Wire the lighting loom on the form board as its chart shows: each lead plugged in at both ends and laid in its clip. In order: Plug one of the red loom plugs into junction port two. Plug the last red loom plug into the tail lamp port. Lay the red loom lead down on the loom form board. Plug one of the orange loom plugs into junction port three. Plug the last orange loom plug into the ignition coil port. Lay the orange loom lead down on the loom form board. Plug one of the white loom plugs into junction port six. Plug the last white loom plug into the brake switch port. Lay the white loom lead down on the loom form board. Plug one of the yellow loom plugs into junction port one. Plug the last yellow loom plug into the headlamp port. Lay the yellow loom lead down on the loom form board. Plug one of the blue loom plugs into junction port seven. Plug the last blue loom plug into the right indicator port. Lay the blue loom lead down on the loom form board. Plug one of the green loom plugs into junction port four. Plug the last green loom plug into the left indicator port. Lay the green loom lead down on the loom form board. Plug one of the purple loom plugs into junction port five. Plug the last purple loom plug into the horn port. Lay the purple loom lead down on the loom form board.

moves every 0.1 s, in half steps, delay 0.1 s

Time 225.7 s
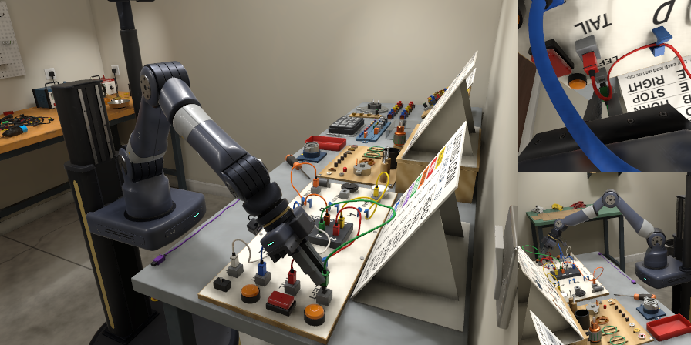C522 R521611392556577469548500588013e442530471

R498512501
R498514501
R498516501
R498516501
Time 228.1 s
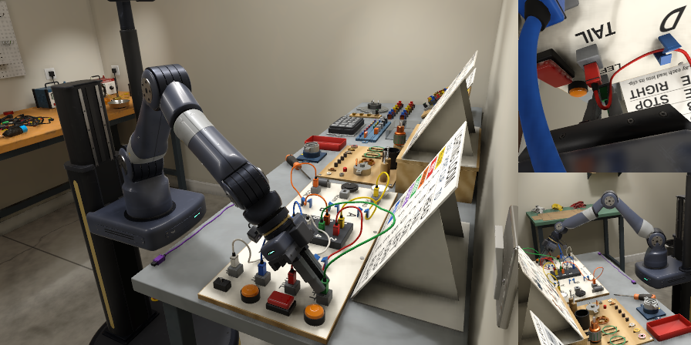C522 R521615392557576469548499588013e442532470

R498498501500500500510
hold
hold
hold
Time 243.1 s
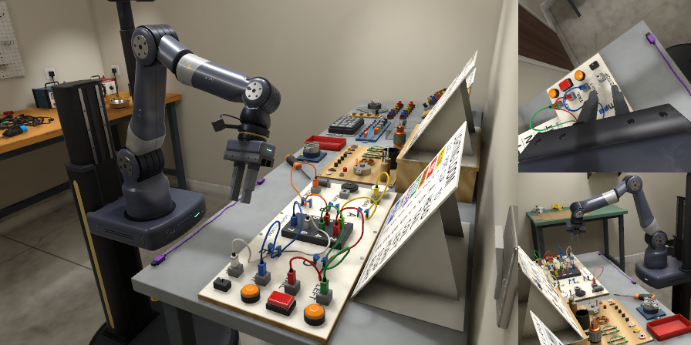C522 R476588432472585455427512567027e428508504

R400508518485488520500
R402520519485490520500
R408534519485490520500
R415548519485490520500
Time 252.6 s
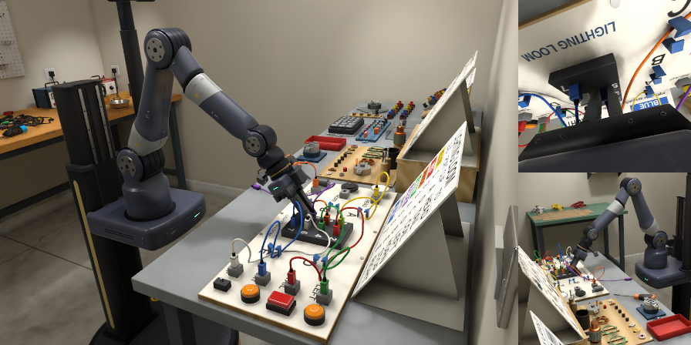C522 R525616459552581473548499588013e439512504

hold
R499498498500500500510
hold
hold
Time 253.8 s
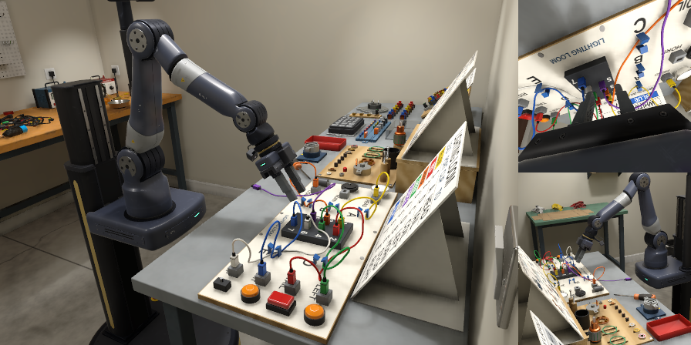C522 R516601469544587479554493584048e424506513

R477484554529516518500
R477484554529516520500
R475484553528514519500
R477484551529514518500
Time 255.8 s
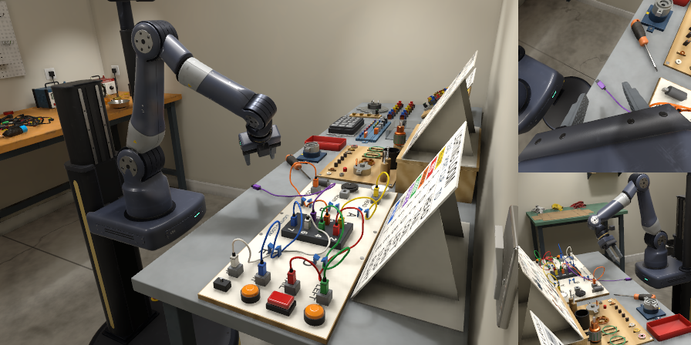C522 R493598521496576565597487521065e430508511

R483538534528516516500
R487542528524514514500
R493542521516508510500
R497534512509504505500
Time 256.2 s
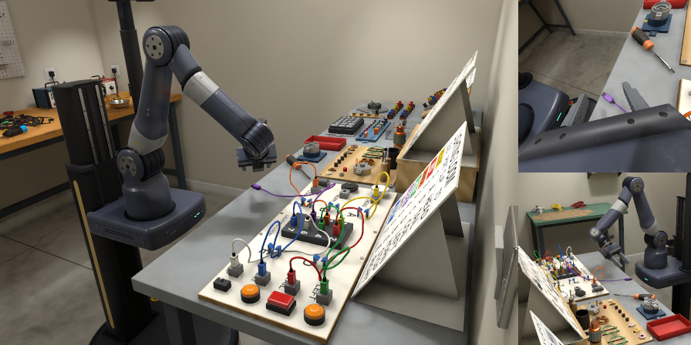C522 R490607528496561579600496508065e438511507

R497516505
R497502500
hold
hold
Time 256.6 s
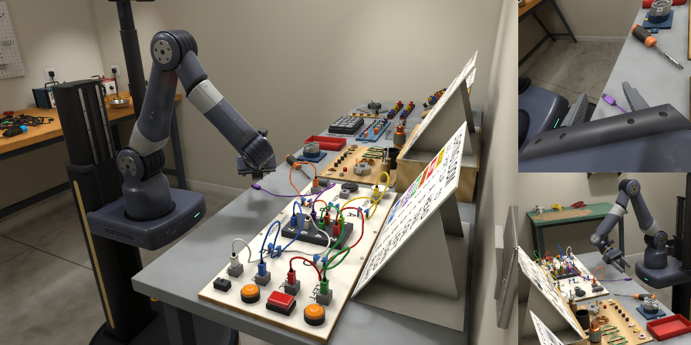C522 R490611530496557582600498506065e442514505

hold
R498504501500490500460
R498510501500480500460
R500514503500472500460
R498514504500468500500
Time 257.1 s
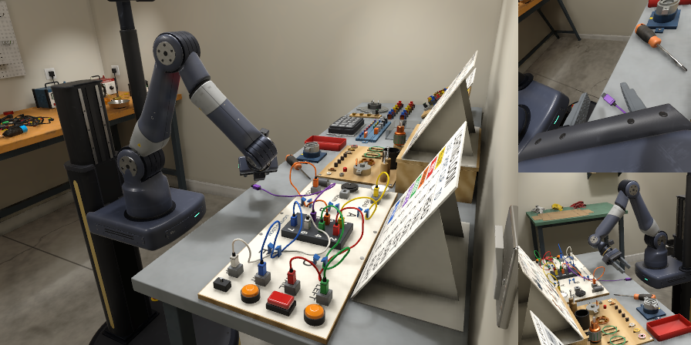C522 R490613530488557581599498516050e447516505

R498514504500466500500
R497514502500464500500
R497516502500464500500
R497516502500466500500
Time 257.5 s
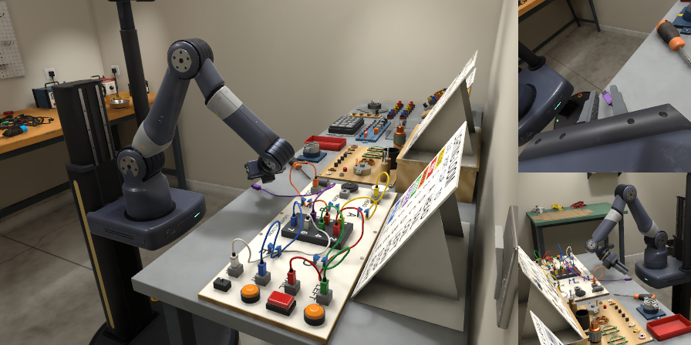C522 R490616531467557575591499542023e455522506

R498516501500468500500
R498516501500468500500
R498516501500474500500
R496518501499482498500
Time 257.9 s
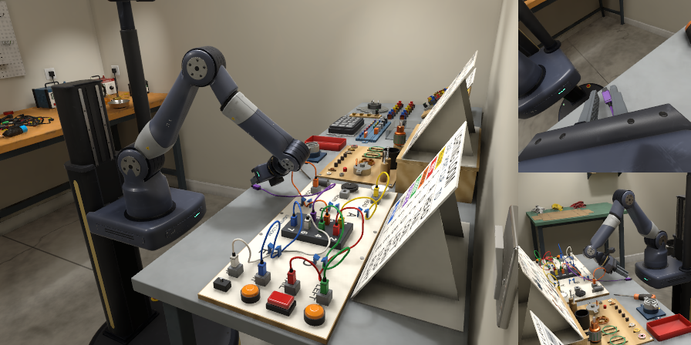C522 R490620532449557564578499562023e462527509

R494520502500490500500
R497520502
R498512501
hold
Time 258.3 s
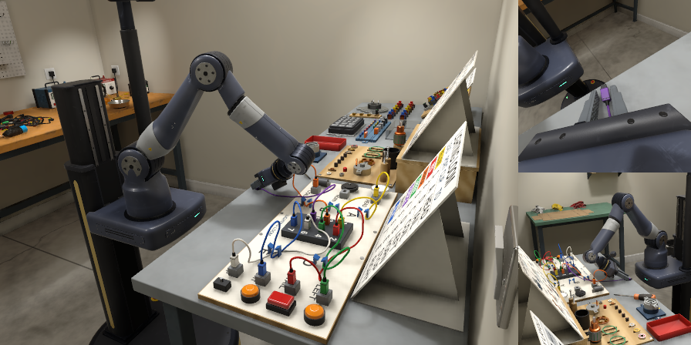C522 R489624532445557561574499567023e465529509

hold
R497498500499500498476
hold
hold
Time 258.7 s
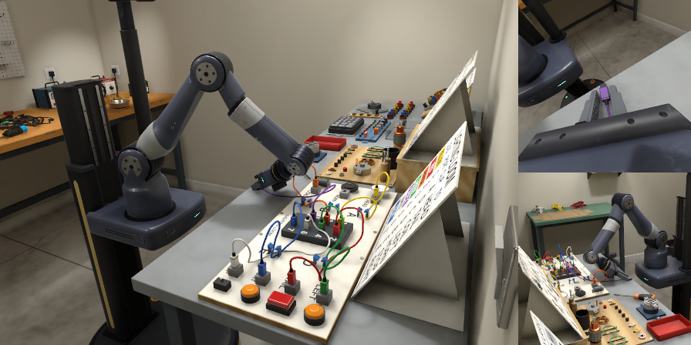C522 R489625532446558561574499567014e464529509

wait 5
R499500498
hold
hold
R499468496495498494500
R502434496489498486500
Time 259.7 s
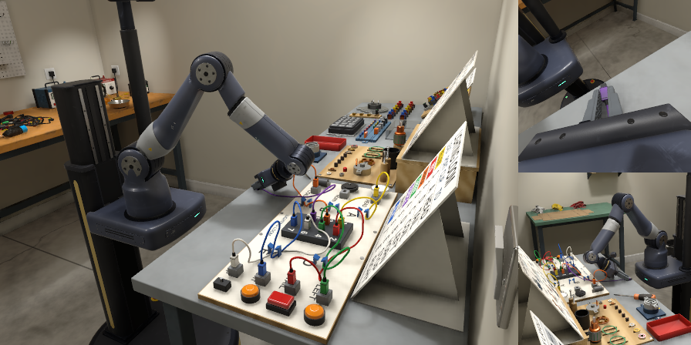C522 R489624532446558561574499567013e465529509

R506410495484496480500
R513400490481494476500
R516396488481494476500
R518394488480496475500
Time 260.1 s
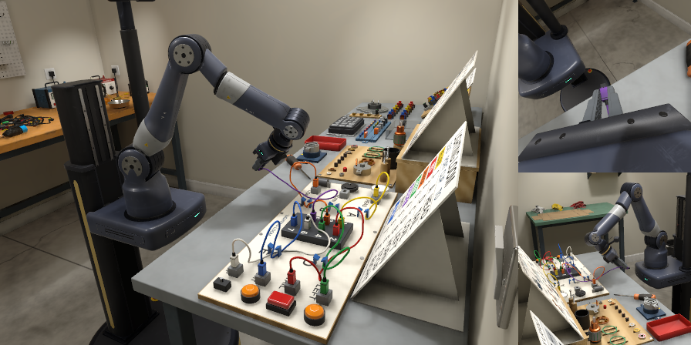C522 R492601530456575549571496570013e446514515

R518396488480496475500
R522396485479494473500
R532400482479494473500
R544410478478494472500
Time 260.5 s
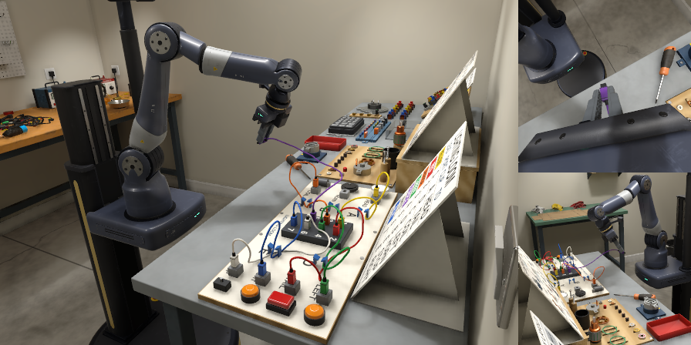C522 R498579527471589535567493574013e433508519

R560424470476494470500
R574440464476494470500
R589458458478494472500
R598474453478494472500
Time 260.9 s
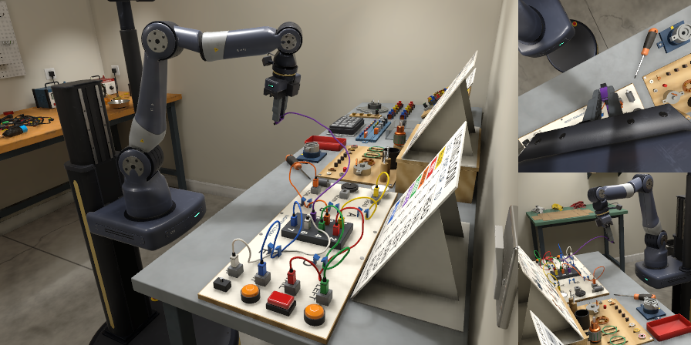C522 R514565520491598517562492578013e435509519

R601488451478494472500
R602500452478494472500
R600516452476494470500
R591534456478494469500
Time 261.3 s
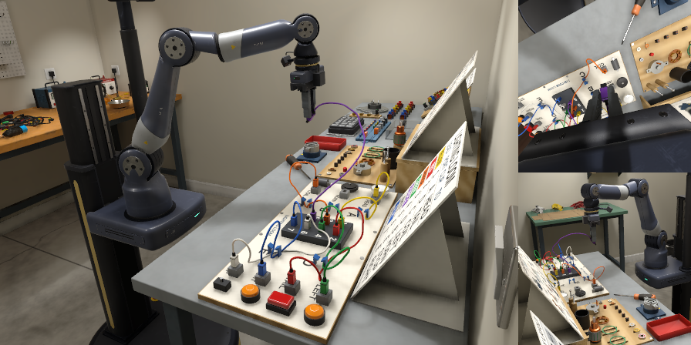C522 R536565510510599501557493582013e446514519

R574556464477494467500
R556576471475494469500
R538590480476494470500
R524600486478494472500
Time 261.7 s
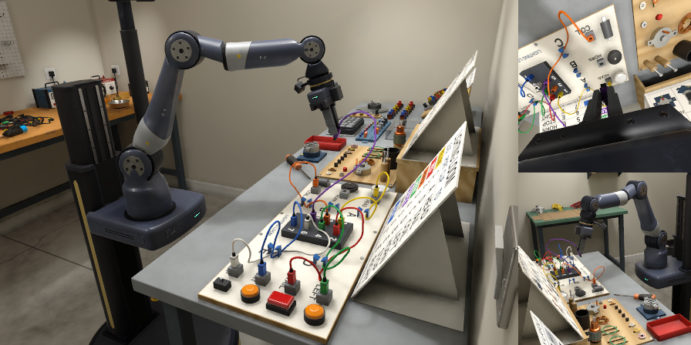C522 R549577504530594487553495585013e447514519

R517606489479494473500
R513602490481496476500
R506592495488496482500
R502578499493496488500
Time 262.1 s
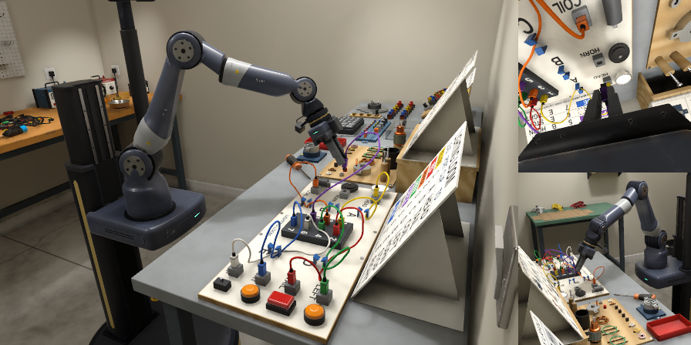C522 R554599501547584474549499587013e448515521

R497558500
R496546498499500498500
R496524498
hold
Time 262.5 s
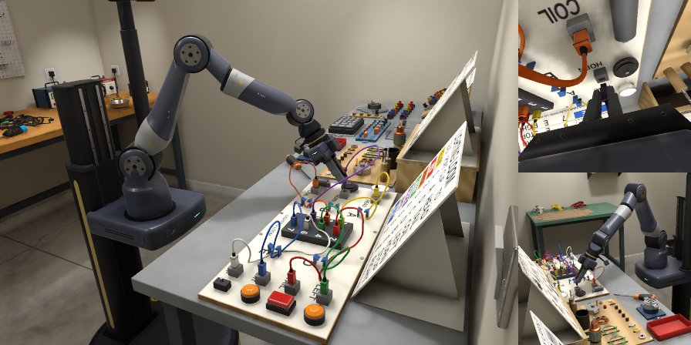C522 R554611501551582473548499588013e452518521

hold
hold
hold
hold
hold
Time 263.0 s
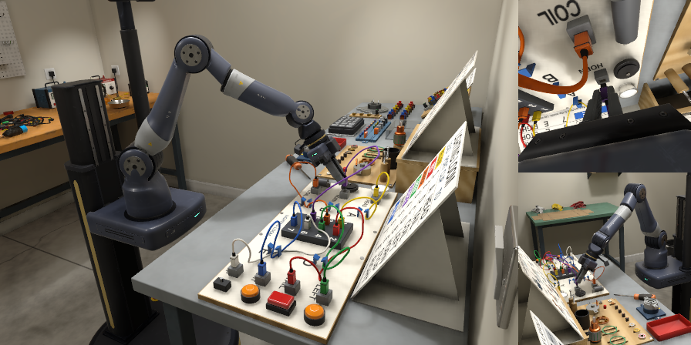C522 R554611501551582473548499588013e452518521

R497504500
R497508500
R497512500498500501500
R497512500
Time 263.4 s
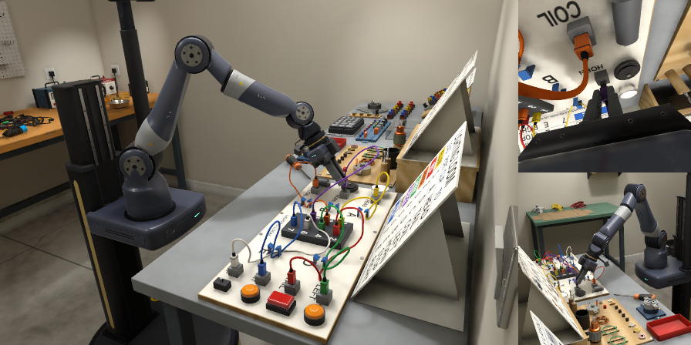C522 R554612501551582473548499588013e453518521

R499514498
R499516498
hold
R499510498
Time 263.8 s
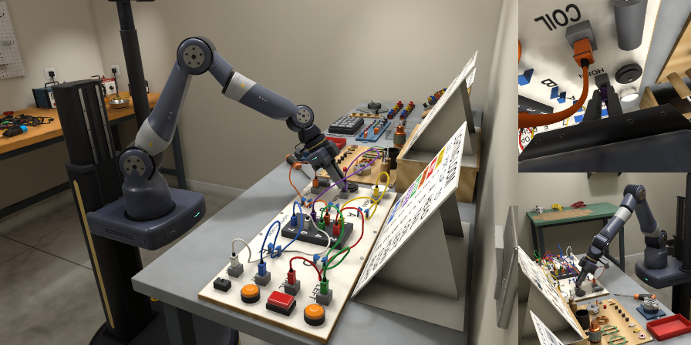C522 R554615501551581472548500588013e454519521

R499510498
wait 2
R499516498
R500522497
R502524496
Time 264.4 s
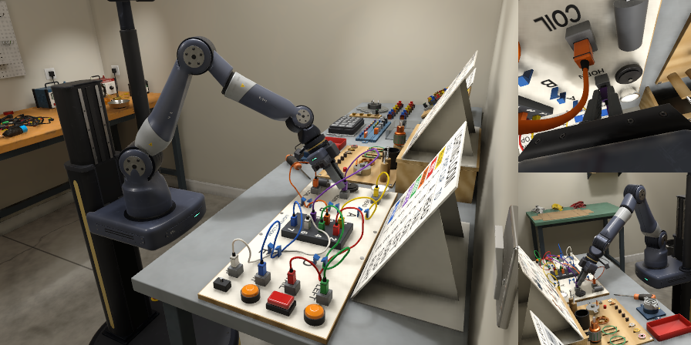C522 R554616501551581472548500588013e455519521

R502524496
hold
R502526496
hold
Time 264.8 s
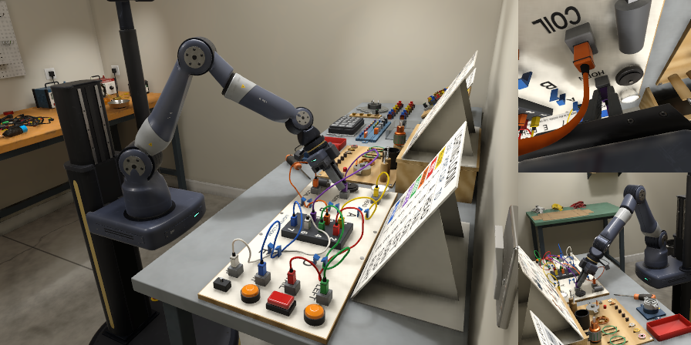C522 R554616501552581472548500588013e455519521

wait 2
R502524496
R500514497
R499504498
R499500498
R499498498
hold
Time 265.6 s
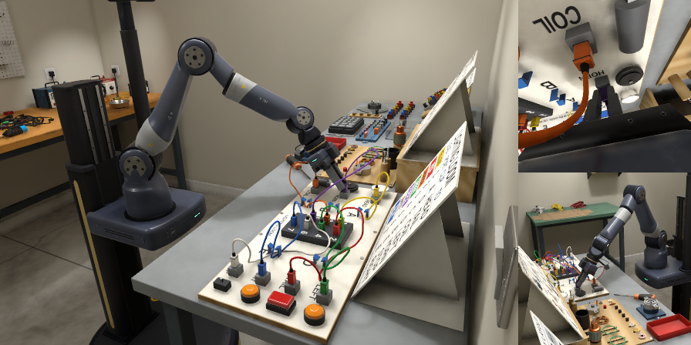C522 R554616501551582472548500588013e455519521

hold
hold
hold
R497496500502500499510
hold
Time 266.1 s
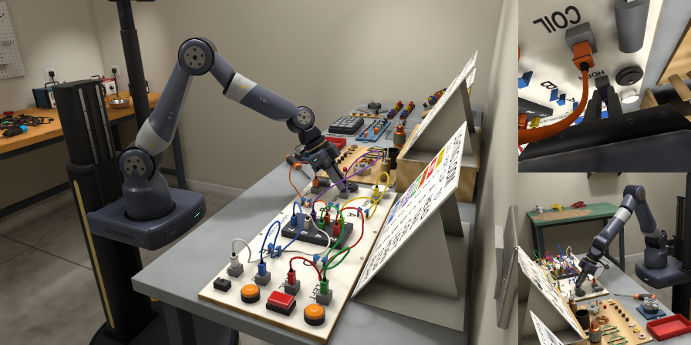C522 R554616501550582473548500588013e455519521

hold
hold
hold
hold
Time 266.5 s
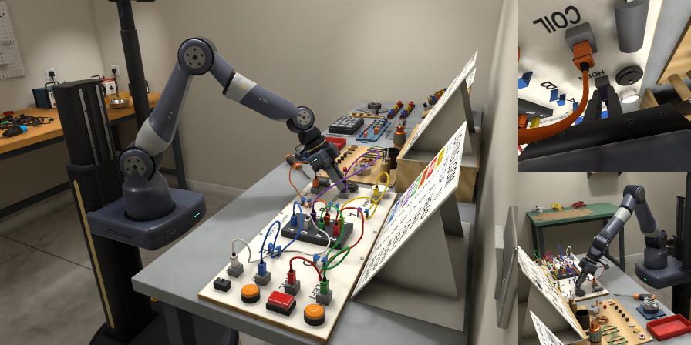C522 R554616501551582473548499588014e455519521

hold
hold
R493490501
R479462509
R466436514502504499536
